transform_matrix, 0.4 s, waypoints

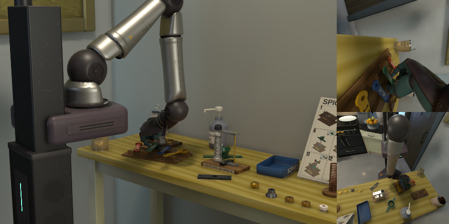R 393 126 807, 52 40 -76, -55 84 7, 14, tips 15 26 124, 15 67 126, 6 44 75, -10 40 67, -22 39 60. Base. Camera -663 -1308 1281, 60 77 -19, 79 -62 0
matrix: -0.661 -0.546 0.515 0.393 -0.380 0.835 0.398 0.126 -0.647 0.067 -0.759 0.807; gripper: 0.014; thumb: 0.015 0.026 0.124; index: 0.015 0.067 0.126; middle: 0.006 0.044 0.075; ring: -0.010 0.040 0.067; little: -0.022 0.039 0.060
base: 0.000 0.000 0.000

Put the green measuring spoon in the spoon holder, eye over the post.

gripper: 0.006; thumb: 0.015 0.032 0.124; index: 0.015 0.059 0.126; little: -0.021 0.039 0.060
